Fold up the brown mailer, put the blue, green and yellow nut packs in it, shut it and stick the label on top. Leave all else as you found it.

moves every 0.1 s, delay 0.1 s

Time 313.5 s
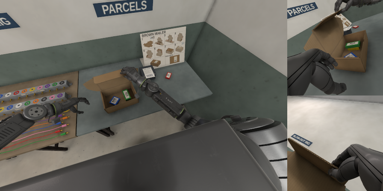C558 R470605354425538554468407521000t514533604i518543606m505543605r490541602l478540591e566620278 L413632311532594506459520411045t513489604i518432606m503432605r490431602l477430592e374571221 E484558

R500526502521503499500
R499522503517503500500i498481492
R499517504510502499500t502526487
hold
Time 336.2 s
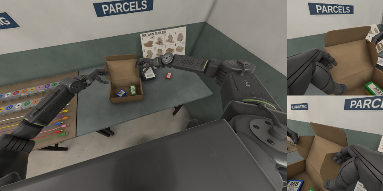C558 R497616375438576482447476581050t513508604i517571605m503571605r489571602l477573592e589569315 L442617355560576525509524403051t513492605i518430605m501427605r489430602l477428591e390591251 E484558

R531497508502510501500 L461502483
R524496513502516502500 L447500492500501500500
R518495515502519502500 L439498499
R513495513502517502500 L447496514501504500500
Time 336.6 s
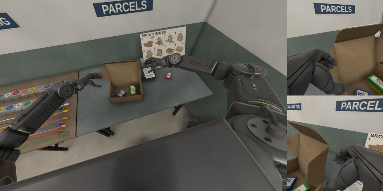C558 R509616379435575491457474586050t512508604i517571605m503571605r489571602l477573592e596567311 L428618349560576524509524403050t513492605i518430605m503429605r489429603l477428591e383585244 E484558

L465495533502508500500
R504498503 L484493549503511499500
L497492559504513499500
L503493551503511499500
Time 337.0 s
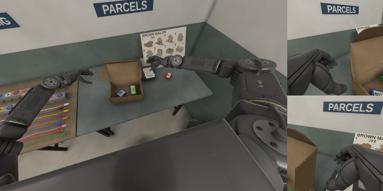C558 R512615382433575500468472591050t513508604i517571605m503571605r489571602l477573592e597563311 L416616361563575520500526403050t513492605i518430605m503429605r489429603l477428591e391587259 E484558

L505495531502507500500
L504497512501503501500
hold
hold
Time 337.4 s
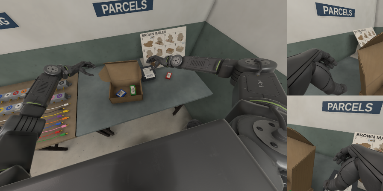C558 R512615382433575500468472591050t513508604i517571605m503571605r489571602l477573592e597563310 L417615371565574517492528404050t513492605i518430605m503429605r489429603l477428591e397586268 E484558

R499499498
hold
hold
R488500501 L513499503
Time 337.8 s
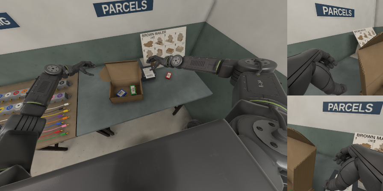C558 R512615382433575500468472591050t513508604i517571605m503571605r489571602l477573592e597563311 L417615371564575517492528404050t513492605i518430605m503429605r489429603l477428591e398586269 E484558

R476500502 L526499506500501500500
R467500501 L536500509
R466499499 L538500509e511500512
R470499493499500499500 L537500503499501500500e505499505
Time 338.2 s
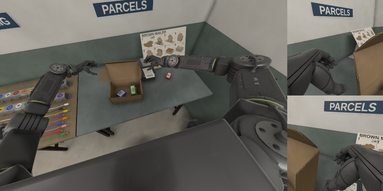C558 R504615383433574500468472590050t513508604i517571605m503571605r489571602l477573592e590560316 L425615374564575516491528404050t513492605i518430605m503429605r489429603l477428591e400586271 E484558

R475499486e478475515 L534499494e499501498
R478499480499499499500 L531499486499502501500e496504493
R481500478499499498500 L528500482498502501500e496504492
R487500484 L520501486e498503495
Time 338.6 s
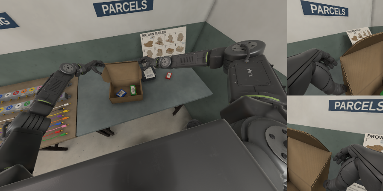C558 R496615380434575499468473591050t513508604i517571605m503571605r489571602l477573592e585553320 L436615373564575515490527404050t512492605i518430605m503429605r489429603l477428591e400587270 E484558

R494500492499499499500 Le500501499
R498500497 Lt503501500
hold
hold
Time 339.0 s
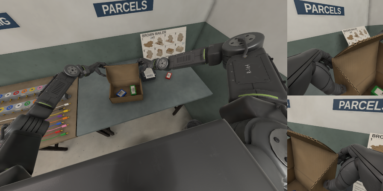C558 R493616376435576497466474591050t512508604i517571605m503571605r489571602l477573592e582550322 L440616370564576513489525404050t511492605i518430605m503429605r489429603l477428591e399587268 E484558

Rt501500501 Lt504500500
hold
hold
R500499498t501500500 Lt504500500
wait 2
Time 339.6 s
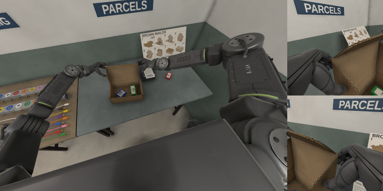C558 R493616376435576497466475591050t512508605i517571605m503571605r489571602l477573592e582550321 L440616370564576513489525404050t512492604i518430605m503429605r489429603l477428591e399587268 E484558

R500499498
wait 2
R501504490498499499500t502500499 L503504490498501500500t503499500
R501509481496497498500 L505509482496503501500
R501514475495495497500 L506514476494505502500
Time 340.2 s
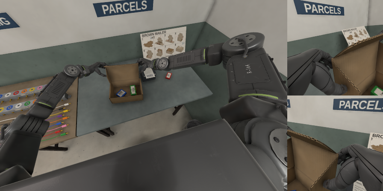C558 R493616375435576496466475591050t513508605i517571605m503571605r489571602l477573592e582550321 L440616369564576512488525404050t513492604i518430605m503429605r489429603l477428591e398587268 E484558

R501516473494494496500 L506517474493505502500
R501519475494494496500i501499500 L506520475493506502500
R501521477494494496500t500500501 L505522477493506502500t502500501
R500524479494494496500t499500501i501498500 L505524480493506502500
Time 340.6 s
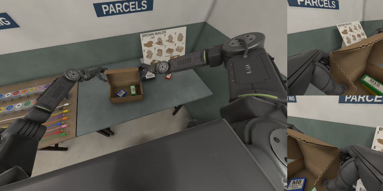C558 R493623366439578486459483590051t514508604i518572605m503571605r489571602l477573592e583551321 L442623360563578502482517403050t514492604i518429605m503429605r489429603l477428591e396589264 E484558

R500524481494495496500 L505524482493505502500t501500501
R500518486495496497500i500497500 L504517487495504502500t500499500i500501500r500502499l500501500
Rl500499500 Lt500491499i500504500m500503500r500501499l500505500
Rt501508500i499497500m500498500l500495500 Lt500491499
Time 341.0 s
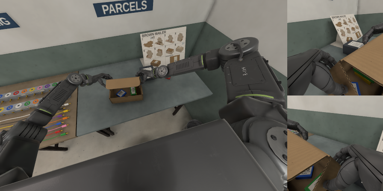C558 R493629361443579479454490588052t512507605i518571605m503572605r490572602l477573592e582554321 L443630355561579493476510403053t513494605i518429605m503428605r489429602l477428591e397590263 E484558

L501501499499500500500r500501500
Rt501507499i499497500m500497499 L501500499t501493500i500503500m500504500l500502500
Rt501506499i500496500m500495500l500497500
Rt501506499i500496500m500494500l500497500
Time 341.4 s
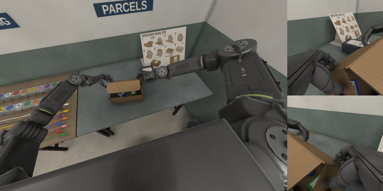C558 R493630361443579478453491588044t512513604i517568605m504572605r490572602l477567592e582554321 L443630355560579492475509404045t511488604i518433605m504429605r490429602l477433591e397590263 E484558

Rt501503500l500497500 Lt502496500i500501500
Rt501501500i500498500m500496500 Lt502498500i500499500m500502500
Rt501499500i500499500 Lt502500500
Rt501498500 L494493497501500501500t502501500i500498500m500501500l500499500
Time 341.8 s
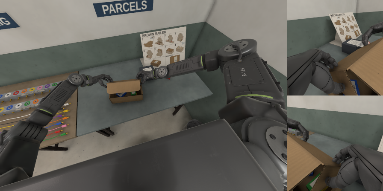C558 R493630361443579478453491588041t512515604i518566605m504571605r490572602l477564592e582554321 L443630355560579492475509404044t510488605i518433605m504430605r490430602l477434592e397590263 E484558

Ri500500499 L484483494503501502500t502504500i500496500m500498500r500497500l500496501
L482473489507502505500t502507500i500493500m500495500r500495500l500490500
Rt500498500 L489469485511503507500t502507500i500493500r500495500l501493500e479485484
Ri500501501m499497500 L499467483514505510500i500496500
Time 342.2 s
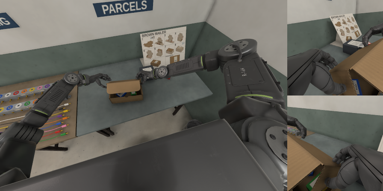C558 R493630360443579477453491588043t512513604i518566605m504571606r490572602l477564592e582554321 L440626353558581494474511404051t512492605i518429605m504428605r490427602l477428592e394589260 E484558

L505468483516505510500t500503500l500498499
L510468482516506511500m500499500r500499500
L516470480516506510500
L525476480513505508500
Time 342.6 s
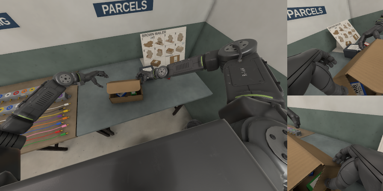C558 R493630361443579477453491588045t512512604i518568606m504571606r489572602l477564592e582554321 L440615348547588507466526410060t512497605i518425605m504425605r489424602l478425592e385582253 E484558

L536486481508503505500
L544496483
L548501484502501501500
L538502488
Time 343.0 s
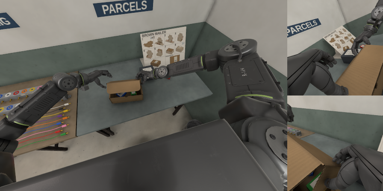C558 R493630361443579478453491588045t512512604i518568606m503571606r489572602l477564592e582554321 L452610342542590514461532414060t512497605i518425605m504424605r489424602l478426592e386583252 E484558

L523501492
L509500496
hold
hold
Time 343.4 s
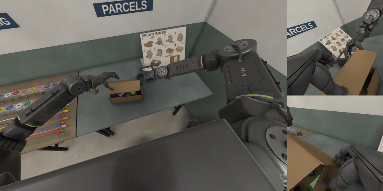C558 R493630361443579477453491588045t512512604i518568606m504571606r489572602l477564592e582554321 L459611340541590515461533414060t512497605i518425605m504424605r489424602l478426592e387585253 E484558

L500501499
L500507500501500500500
L500515501504500500500
L500521502508500501500
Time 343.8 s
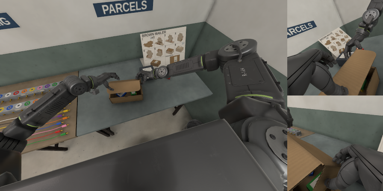C558 R493630361443579477453491588045t512512604i518568606m504571606r489572602l477564592e582554321 L459612340542590515461533414060t512497605i518425605m504424605r489424602l478426592e387586253 E484558

L500523502510500502500
L500523504509500501500
L499522508505500501500
L498520512499500500500t500499500
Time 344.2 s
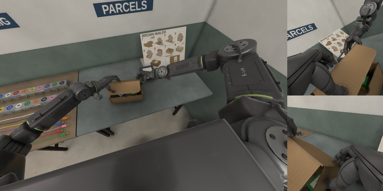C558 R493630361443579477453491588045t511511604i518568606m503570606r489572602l477564592e582554322 L459621342541588525460541418061t513498604i518425605m504424605r489424602l478426592e389590251 E484558

R502498499 L498519514493500499500
R512493501 L498518517487500498500t499498500
R524487503 L498517516485500498500
R533485504t501498501i500502500m500502500r500499500l500507500 L500518508493500499500t497497500
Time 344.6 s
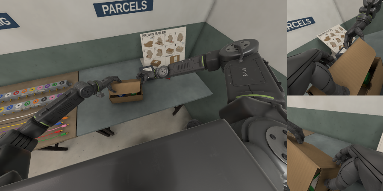C558 R495629361443579478453491588044t512511604i518568606m503568606r489571602l477564592e583554321 L459626347542589516460534415062t515499604i518424605m504424605r489424602l478426592e391590255 E484558

R539487504t501497501i500503500l500506500 L501520497504500501500
R540489504t501497500 L502523490512500502500t496495500
R538491504l500503500 L501523487515500502500i500502500
R527493502 L501517490511500502500t496494500
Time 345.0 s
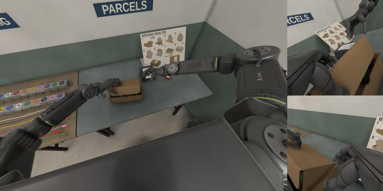C558 R508625363443579478453491588049t513508605i518570606m503570606r490571602l477570592e594555315 L458633347542589519460536416064t514500604i518423605m504424605r489424602l478426592e393592256 E484558

Lt496494500
Lt496493500i499504500m500502500
R500500500 Lm500503500
Lt496493500i500505500
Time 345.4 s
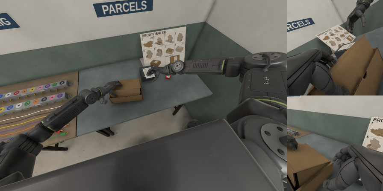C558 R513624363443579477453491588050t513508604i518570606m503570606r490571602l477572592e599557310 L458636345541588525460542418064t513499604i517423605m504423605r489424602l477425592e393595253 E484558

Lt496492501i500505501
L501499495497501502500m499504500
L502498487492501507500t496492500i500505501
L502498481488501511500t498495500m500502500r500502500l499499500
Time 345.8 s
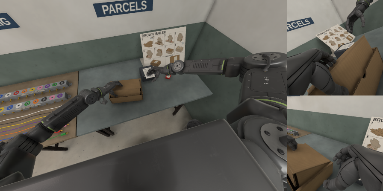C558 R513624363443579477453491588050t513508604i518570606m503570606r490571602l477572592e599557310 L458636345540589524459540418062t512497605i517423605m503423605r489424602l477425592e393595253 E484558

L503501479487502514500t501493500i500506500m501503500r500505500l500502500
L503506481488503516500t502503500i500501500m501501500r500499500l500498499
L504512485490504516500m501502500r500498500
L504514490493505514500
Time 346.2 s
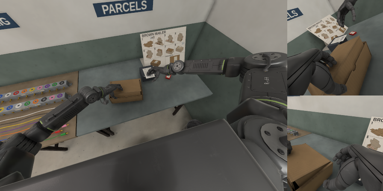C558 R513624363443579477453491588050t513508604i518570606m503570606r490571602l477572592e599557310 L459637338525596510453521415057t512493605i517425605m503423605r489426602l477425591e393594253 E484558

L503514494495504511500
L502513496497503508500t500501500
L502512497498503506500m500503501
L502509497
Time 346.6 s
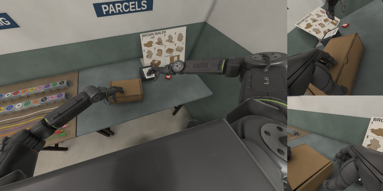C558 R513624363443579477453491588050t513508604i518570606m503570606r490571602l477572592e599557310 L460642336513599504447510416060t512496605i517425605m504423605r489424602l477423591e395594256 E484558

L501505498499501502500
L500497498
L500484499
L500472499
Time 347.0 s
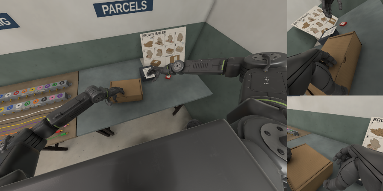C558 R513624363443579477453491588050t513508604i518570606m503570606r490571602l477572592e599557310 L460643335511599503446508416059t512497605i517425605m503425606r489424602l477423591e395594257 E484558

L500463500m500500499e492484507
L500468498
L500479499m500499500
Lm500499500
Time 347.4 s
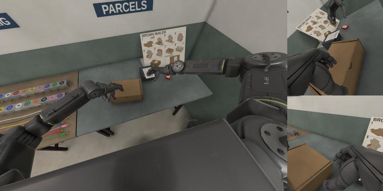C558 R513624363443579477453491588050t513508604i518570606m503570606r490571602l477572592e599557310 L460632335510599503446508416059t512497605i517425605m503425605r489424602l477423591e393590258 E484558

hold
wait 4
L499500498
hold
hold
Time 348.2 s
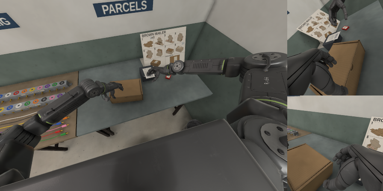C558 R513624363443579477453491588050t513508604i518570606m503570606r490571602l477572592e599557310 L460631336511599503446508416059t512497605i517425605m503425605r489424602l477423591e393589259 E484558

hold
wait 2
Re502509497
R499499498e504516494
Re505523491
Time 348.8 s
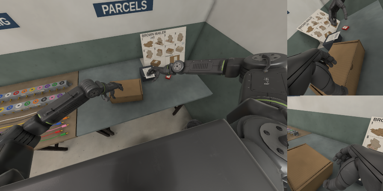C558 R513624363443579477453491588050t513508604i518570606m503570606r490571602l477572592e600558310 L460631335511599502446508416059t512497605i517425605m503425605r489424602l477423591e393589259 E484558

Re504526490
Re503529489 L500499498
Re503528488
Re501530488
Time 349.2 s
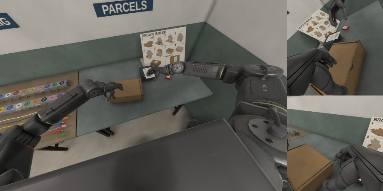C558 R513624363443579477453492588050t513508604i518570606m503570606r490571602l477572592e602568305 L460631335511599503446508416059t512497605i517425605m503425605r489424602l477423591e393589259 E484558

Re499532487
Re497532487
hold
hold
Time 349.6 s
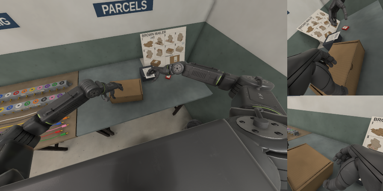C558 R513624363444579477453492588050t513508604i518570606m503570606r490571602l477572592e602576302 L460631335511599503446508416059t512497605i517425605m503425605r489424602l477423591e393589259 E484558

hold
hold
hold
R501501500508502501500t500506500i500496500m500495500r500495500l500496500
R503502501515504501500t500511500i500490500m500489500r500490500l500491500
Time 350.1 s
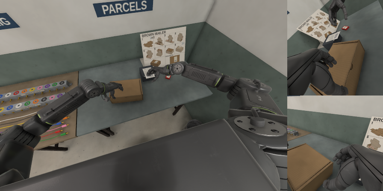C558 R513624363443579478453491588050t513508604i518570606m503570606r490570602l477572592e602578301 L460631335511599502446508416059t512497605i517425605m503425605r489424602l477423591e393589259 E484558

R504503501520505502500t500508500i500492500m500492500r500492500l500494500
R504503500521505502500t500508499i500496499m500498499r500494500l500494499
R503503500522504503500t499500500i500497500m500497500l500500499
R502504499522504503500t499500500i500498500m500499500r500498500l500497500
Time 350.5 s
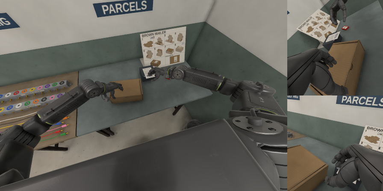C558 R514625365442581496458474587032t513517604i518562605m503561605r490562603l477564592e604579298 L460631335511599503446508416059t512497605i517425605m503425605r489424602l477423591e393589259 E484558

R503504500522504503500t501510498i500493499m500496499
R503505500522505502500t500501500i500498500m500499500
R504506501522505502500t500504500i500497500m500498500
R505508501522506502500t499497501i500502500m500500501
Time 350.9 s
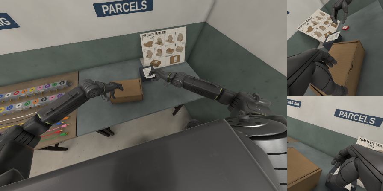C558 R515627366439577519462452579022t513523603i518557605m503559605r490560603l477561592e604589290 L460631335511599502446508416059t512497605i517425605m503425605r489424602l477423591e393589259 E484558

R505509501522506502500i500501500
R505509501522506502500
R505509501522506502500t500499500
R504510502523505502500
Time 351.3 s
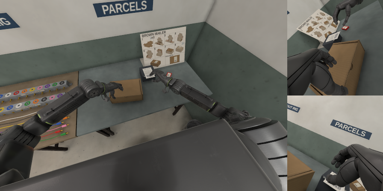C558 R517629367440568541468432566026t512520604i518558605m503559606r490560603l477561592e598603279 L460631335511599502446508416059t512497605i517425605m503425605r489424602l477423591e393589259 E484558

R504512502522505502500
R503514503522505502500
R503517504522506502500
R502522506521505502500
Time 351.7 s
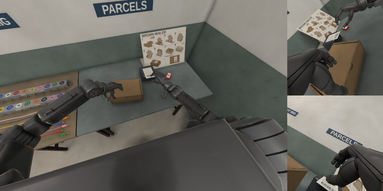C558 R518633369442551563474415545026t512520604i518558605m503559606r490560603l477561592e588613271 L460631335511599503446508416059t512497605i517425605m503425605r489424602l477423591e393589259 E484558

R499532510516504502500
R497539513510502501500
R497530510
R498516505
